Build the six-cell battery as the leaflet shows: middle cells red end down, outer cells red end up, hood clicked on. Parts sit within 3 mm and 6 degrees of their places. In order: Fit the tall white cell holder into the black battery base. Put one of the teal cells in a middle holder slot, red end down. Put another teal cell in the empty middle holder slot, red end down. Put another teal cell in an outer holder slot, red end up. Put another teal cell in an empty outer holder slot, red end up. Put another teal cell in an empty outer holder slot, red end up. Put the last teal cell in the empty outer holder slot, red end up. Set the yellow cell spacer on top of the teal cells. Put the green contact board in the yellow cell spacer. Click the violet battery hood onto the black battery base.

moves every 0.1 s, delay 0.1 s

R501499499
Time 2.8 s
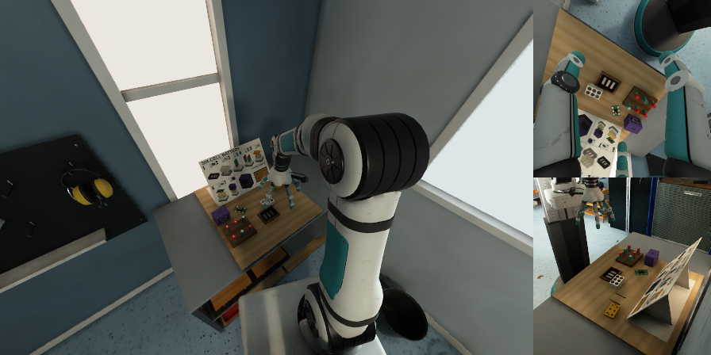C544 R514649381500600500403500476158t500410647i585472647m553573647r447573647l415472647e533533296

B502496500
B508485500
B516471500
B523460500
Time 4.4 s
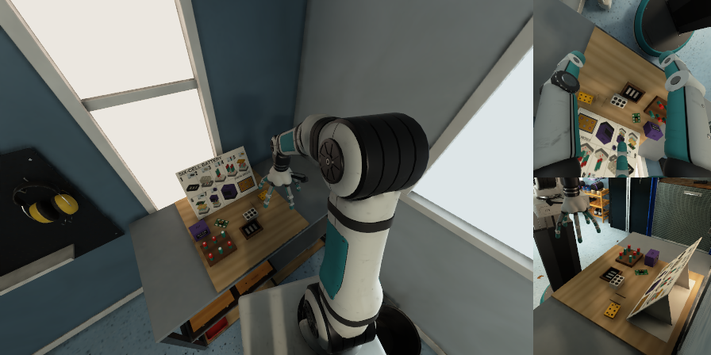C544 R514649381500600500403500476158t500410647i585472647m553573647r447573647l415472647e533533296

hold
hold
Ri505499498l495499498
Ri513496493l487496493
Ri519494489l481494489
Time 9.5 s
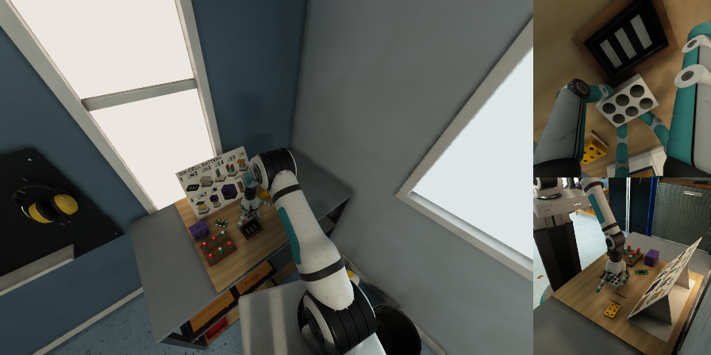C544 R478719403500600500436500577056t500464647i613463629m521529647r480529647l387463629e506579342

Rt500502499i499500501m498497499r501498499l501500501
Rt500507498i496501503m497495498r503495498l504501503
Rt500509496i493502506m496493497r504493497l507502506
R501498499
R501491499t500510496i494502505m496493497r504493497l506502505
R501483497i494502505l506502505
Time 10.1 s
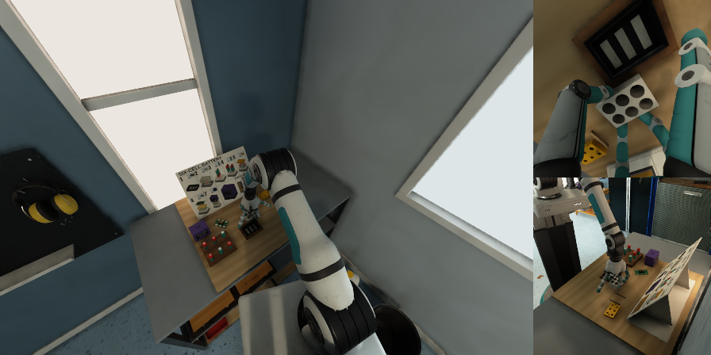C544 R478719402500600500436500577053t500466646i607465634m520528646r481528646l393465634e506578341

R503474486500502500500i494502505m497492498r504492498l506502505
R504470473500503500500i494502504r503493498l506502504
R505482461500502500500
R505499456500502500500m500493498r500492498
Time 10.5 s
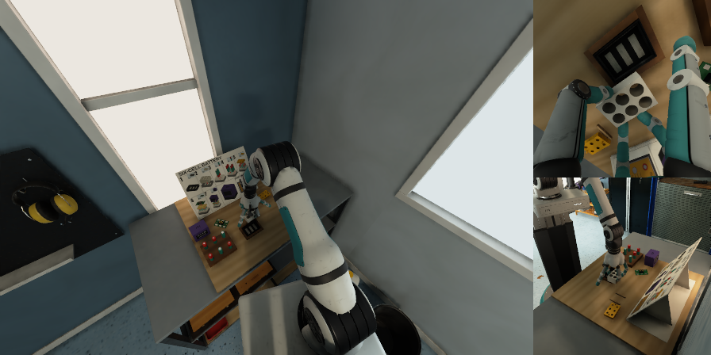C544 R479708395500600501438499578051t500466646i600468640m518528646r483528646l400468640e507566334

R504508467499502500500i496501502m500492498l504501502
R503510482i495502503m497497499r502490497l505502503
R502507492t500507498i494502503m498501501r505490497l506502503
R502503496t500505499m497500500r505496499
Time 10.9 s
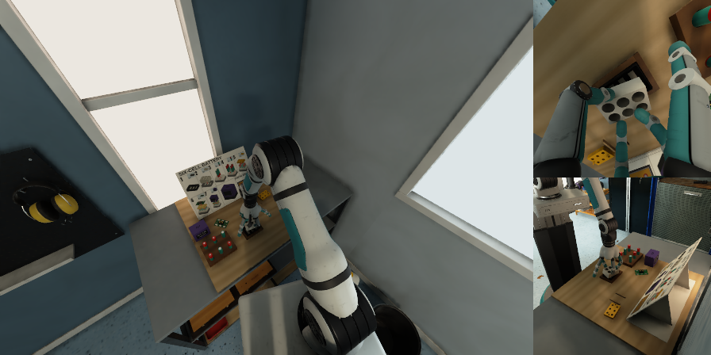C544 R480711383500600500439499580040t500472644i595469642m517521644r482522644l405469642e507564332

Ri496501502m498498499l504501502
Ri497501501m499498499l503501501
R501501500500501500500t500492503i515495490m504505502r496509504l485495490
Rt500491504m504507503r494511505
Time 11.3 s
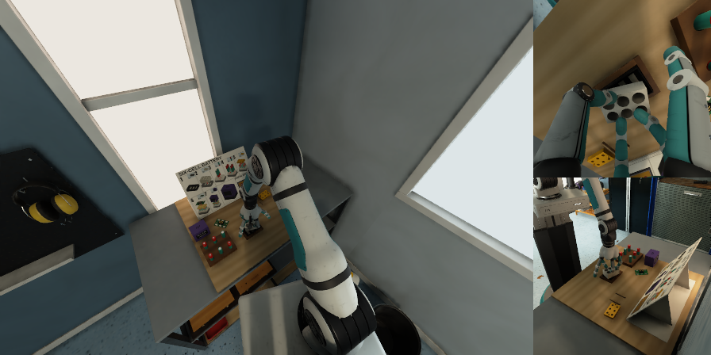C544 R480712383500600500439500580035t500474644i591471644m516521644r485518643l409471644e506564332

Rt500490504i516495489m504506503r493513506l484495489
Rt500497501i510497492m501502501r493514506l490497492
Rt500501500i507498495r492514506l493498495
Rt500502499r492514506
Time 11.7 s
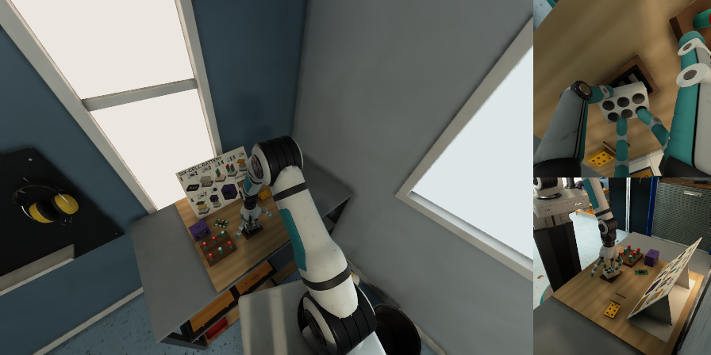C544 R480711383500600501440499580047t500465647i607465633m520527647r484521644l393465633e506564332

R501500500500500500500i503499498r491514506l497499498
R501500499r491515506
Rr492512504
Rm500499500r495506502
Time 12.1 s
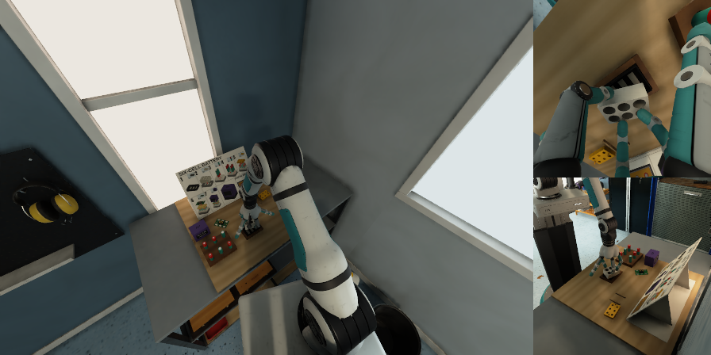C544 R480711383500600502440499580053t500467647i613464630m519527647r479531648l387464630e506563332

Rr502495499
Rr505491497
Rt500497500m502502500r504493497
R501498500t500494500m504505500r500499498
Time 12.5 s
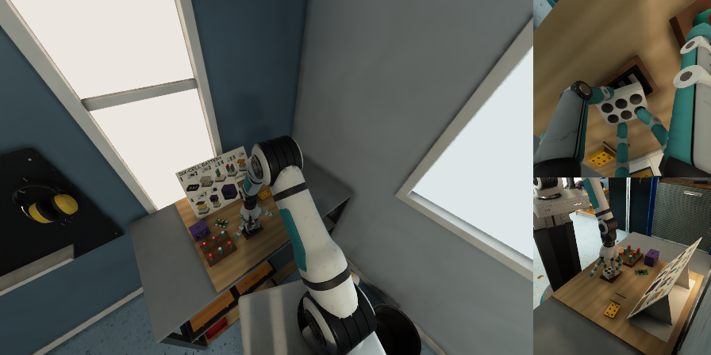C544 R480711382500600501440499580053t500467646i612464630m519526647r478531648l388464630e506564332

R501496500t500491500m506508500r496505499
R501494500500501500500t500491500m506508500r495506499
R501493501500504500500m504506500
R500494503500510500500
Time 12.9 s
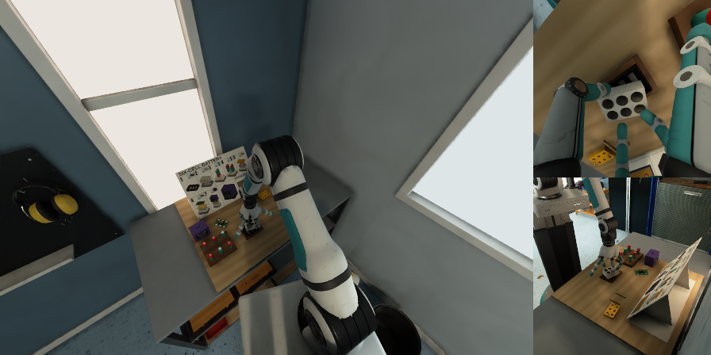C544 R480710383500600501441499581069t500457647i612464630m525534647r475534647l388464630e507562331

R499496504499514501500
R499499504499514501500
R500500504499512500500
R500499502500507500500
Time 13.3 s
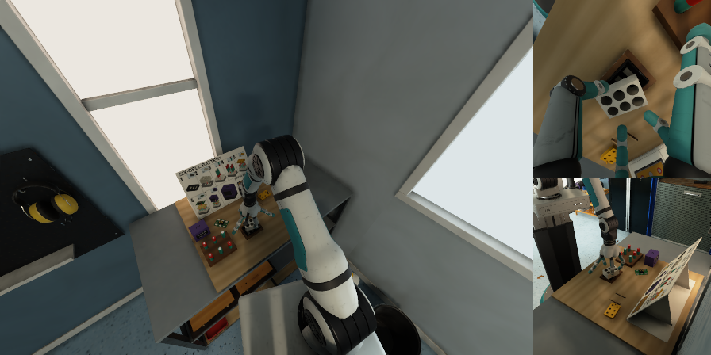C544 R479709384500600500456500590073t500456647i612464630m526536647r474536646l388464630e507563332

R501499500
hold
hold
hold
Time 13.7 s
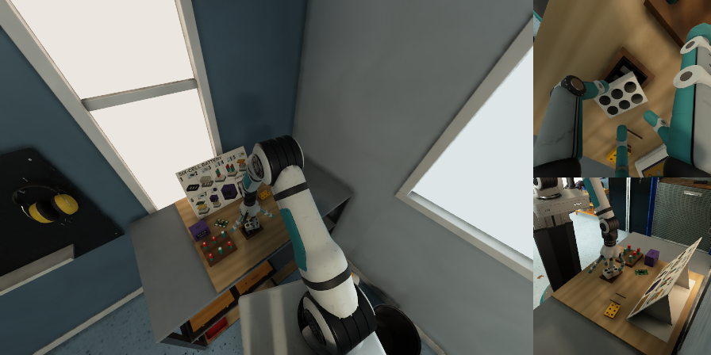C544 R479709385500600500462500592073t500456647i612464630m526536647r474536646l388464630e507563332

R501500498500505500500
R501503496500510500500
R501507496500508500500
R501510497t500502500m499498500r501499500
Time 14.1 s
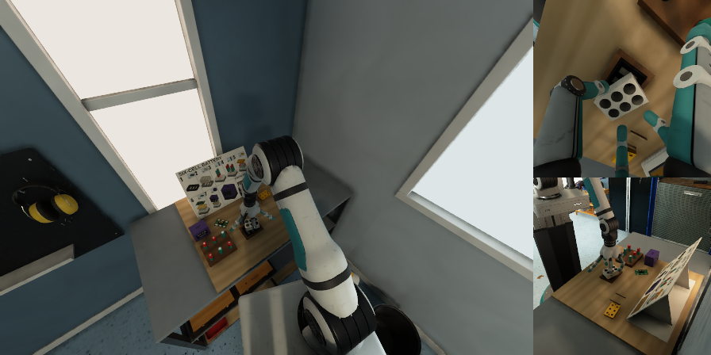C544 R479711384500600500471500596073t500456647i612464630m526536647r474536646l388464630e506564332

R501510499t500505500m497495500r503496500
R501508499t500508500m495493500r505494500
R501504499t500510500r506492500
Rt500505500m496496500r503496500
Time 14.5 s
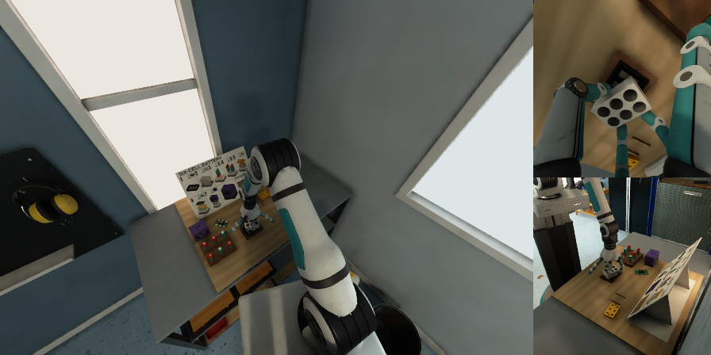C544 R479714384500600500471500596059t500463647i612464630m522530647r478530646l388464630e506567334

Rt500504500m497496500r503496500
Rt500502499m498498499r501499499
Rt500506497i498500501m497495498r503496498l502500501
Rt500510496i495501504m496493497r504493497l505501504
Rt500510496i493502506l508502506
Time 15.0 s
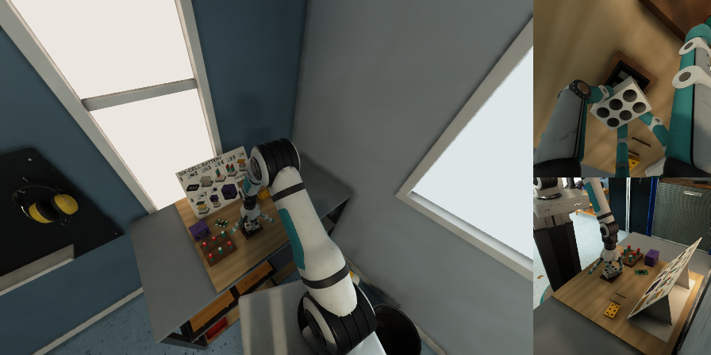C544 R479714384500600500471500596054t500465646i610464632m520529647r480529646l390464631e506567334

R502495500500499500500i494502505m496493497r503493498l506502505
R502491500500496500500i496502503l504501503
R501489498500491500500i497501502l501501501
R500489496500487500500m498493498l501501500
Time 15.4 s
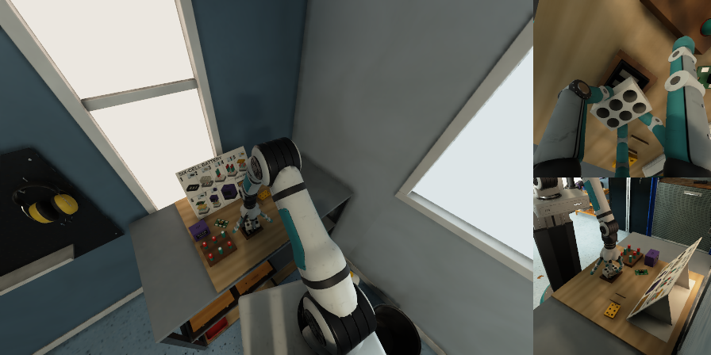C544 R479712384500600500467500594053t500466646i601467639m519528646r480528646l400467640e506566333

R498493494500485500500
R498499493500485500500
R498504493500486500500i502499498r502493498l505501503
R499505495499488500500l507502504
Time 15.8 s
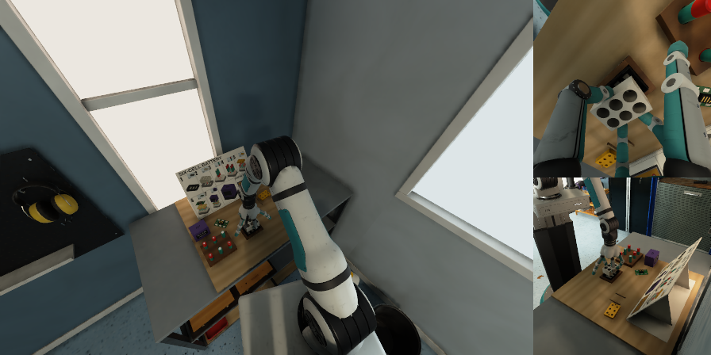C544 R478711382500600500447500585053t500466646i597468642m520528646r480528646l401468640e506563331

R501503497
R501501499500498501500
Rr502492498l503501502
hold
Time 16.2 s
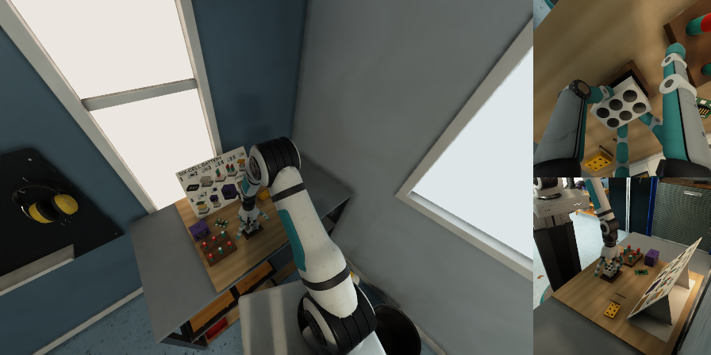C544 R478712381500600499440500580053t500466646i595469643m520528646r480528646l408470644e505564332

hold
R501502500
R501506500t500510497m499492498l500500499
R501508500
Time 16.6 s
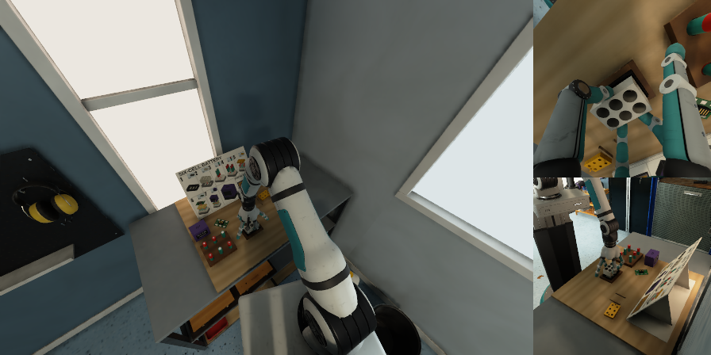C544 R478714381500600499440501580052t500466646i595469643m520528646r480528646l409471645e505566333

R501509500
R501509499r501492498l501500501
R501508499
R501504499
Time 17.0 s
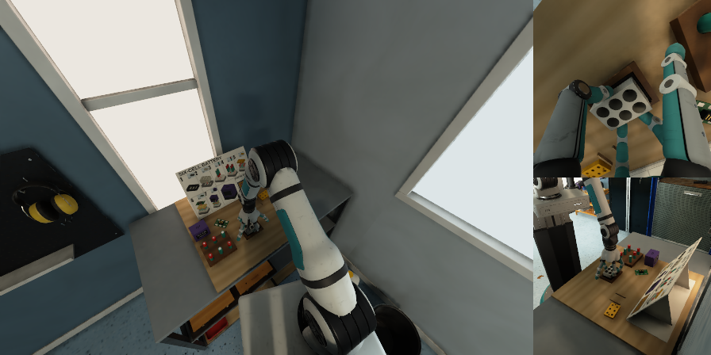C544 R478718381500600499440501580052t500465646i595469643m520527646r480528646l410470645e504569334

hold
hold
R501499500t500505498i503499498m500496499r500496499
Rt500499500i501500500m499500500r500499500
Rm500501500r500501500
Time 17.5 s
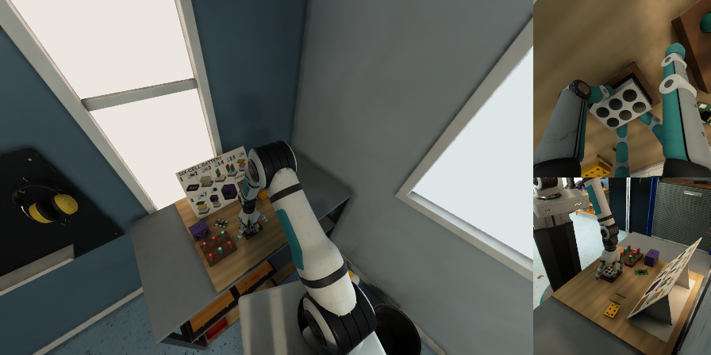C544 R478719381500600499440501580053t500465646i595469643m520527646r480527646l411471646e504569334

Rm501501500r499501500
Rt500500499r499501500
R501499499t500499500m502501500r499501500l498499499
Rt500496500i503499498m503503500r497504500l495499497
Rr496504500
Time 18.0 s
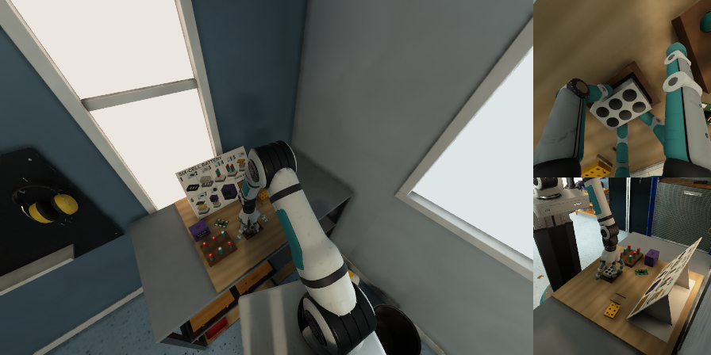C544 R478718381500600499440501580058t500462646i596469643m522530646r479530646l409470645e504569334

R501497499t500498500i506498496r497503500l493498496
R501491499i510497493r499501500l488496492
R500483499500502500500t500502500i515495488m499499500r501499500l481494486
R493473497500508500500t500505500m497496500r503496500l485495488
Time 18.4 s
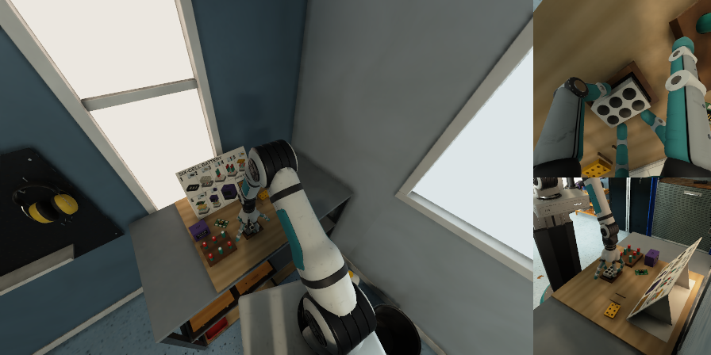C544 R478716381500600499440500580064t500460647i603466638m523532646r476532646l400468639e504568334

R484467493500515500500t500508500m495493500r505493500
R473471488500518499500t500510500m493491500r506491500
R465480484500519500500t500511500m493491500r507491500
R460488482500519500500t500503500m499499500r501498500
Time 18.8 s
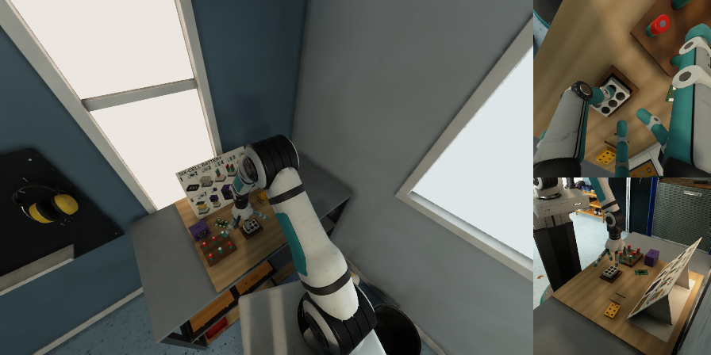C544 R466703376500600500463500593042t500471647i612464630m517523647r482524646l388464629e501560325

R459493482500519500500t500504499i500501500m498497499r502497499l501500502
R458497482500518501500t500501500i501500499m499499500r501499500l499500500
R461499483500517501500t500505500m497496500r503497500
R473503487500514500500
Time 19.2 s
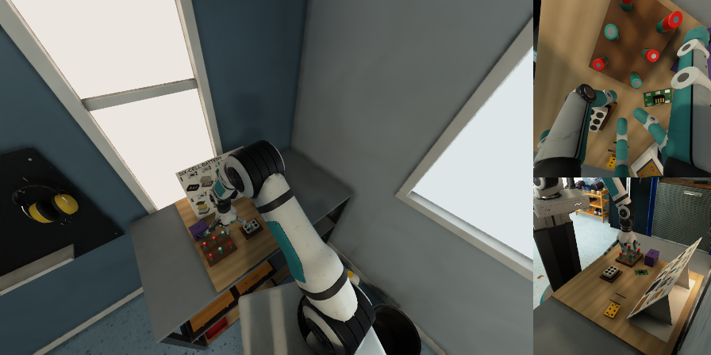C544 R448702368500600500490500599036t500475646i610464632m515521647r484522646l387463629e493561320

R485505492500509501500t500501500m500499500r500499500
R494503497500504501500t500504498i501499499m497496498r502497499l501500501
Rt500501500i502499498m500499500r500499500l500500499
Rt500501500m499499500
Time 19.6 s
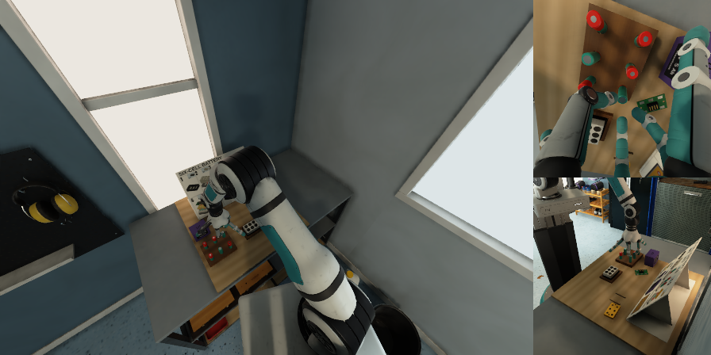C544 R444704367500600500498500600029t500479645i611464631m513518646r486519646l388464630e490563319

Rt500503499i500500499m498498499r502498499l501500500
Rt500499501i502500498m500501501r501499501l496499496
Ri502499498l496499496
Ri502499498l494498494
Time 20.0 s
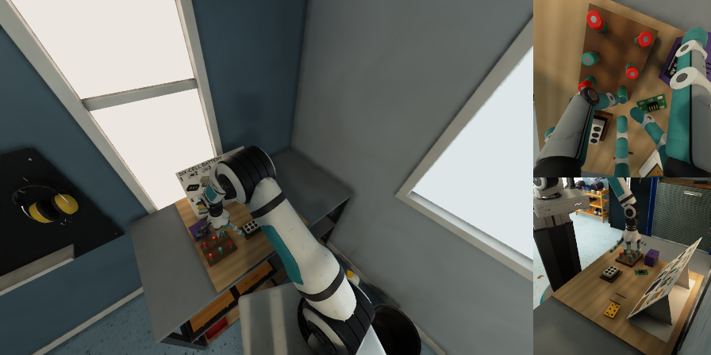C544 R444704367500600500498500600028t500478646i610464632m513518647r487518647l390465632e490563319

Rt500499500i504499496l496498496
R501500499i502499498
R501507499i503499497
R501513499t500502500i502499498m499498500r502498500l498500498
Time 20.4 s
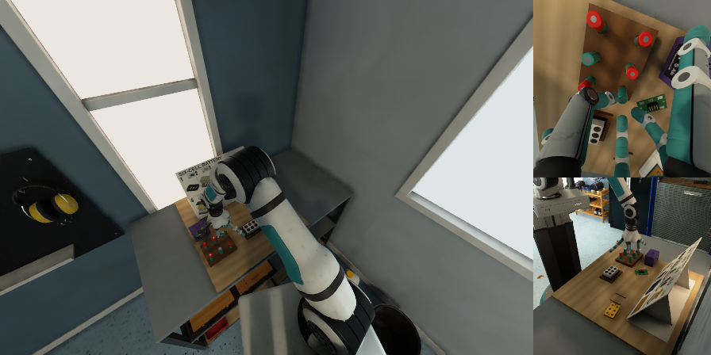C544 R444704367500600500498500600029t500477646i611464631m513519647r487518647l389464631e490563320

R501514499t500505500i501500499m497495500r503495500
R501512499t500509500r504495499
R501507499t500505500m496495499r504495499l498499498
Rt500505500m496495499r503495499
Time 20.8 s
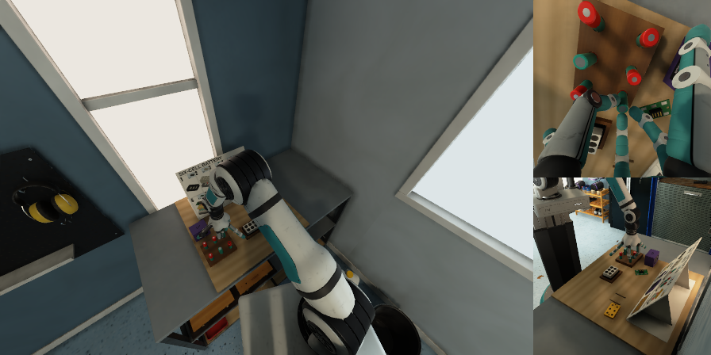C544 R444710366500600500498500600017t500484647i611464631m510514647r490514647l390465632e488567322

Rt500503498m497497498
Rt500508495i499500501m496494496r504495496l501500500
Rt500512492i496501503m494491494r507492494l504501504
Rt500512493i493502506m494491494r507492494l507502506
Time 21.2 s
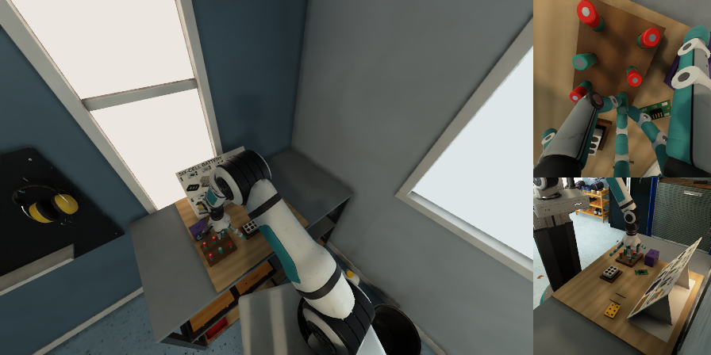C544 R444711366500600500498500600014t500486646i609464632m509513646r491512646l392465633e488567322

R501497499i493502505l506502505
R501491499i494502505m493491494l506502504
R502484500i494502504r506491494l504502503
R506472501500502500500i494502504l503501502
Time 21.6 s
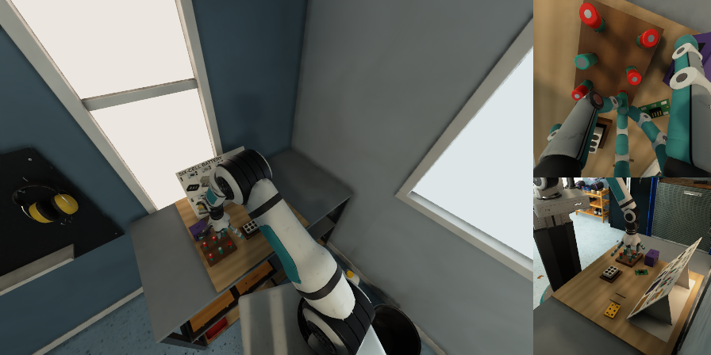C544 R444707366500600500498500600013t500486645i602467638m509512646r492512646l399467639e489565321

R513465503500505500500i496501503l505502503
R529472507500510500500i496502503
R544485513500514500500
R551494515499515500500i500500499l504501502
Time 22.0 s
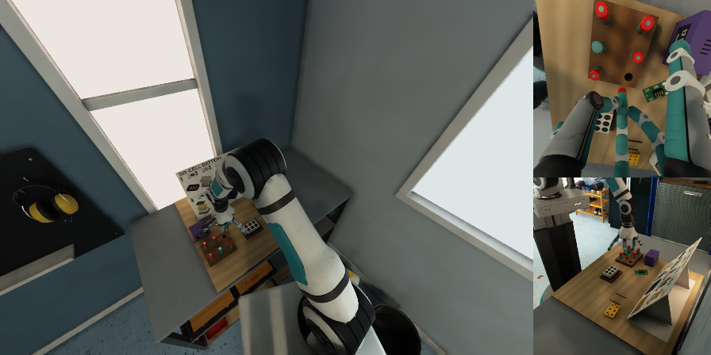C544 R456696370500600500512500599013t500486645i597469642m509512646r491512646l403469642e498556319

R551498515500515500500i501499499l505501502
R549500513500515500500i500500499m494491494
R545502511500513499500i496501502l504501502
R532505508500510499500l503501502
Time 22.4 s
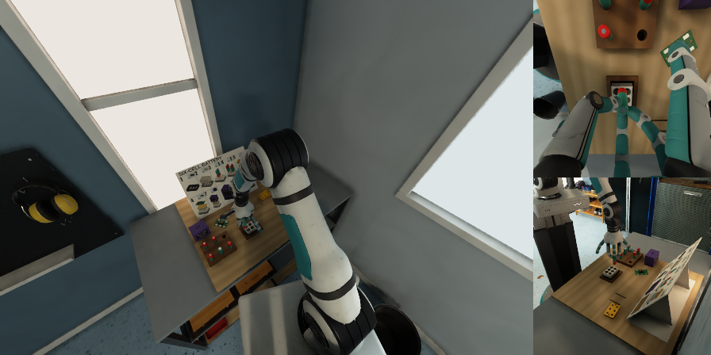C544 R476697376499600499533501594013t500486645i596469642m509512646r491512646l408470644e508553323

R517506505500506500500i495502502
R507504501500503500500
Ri496501502
R501499499501500499500
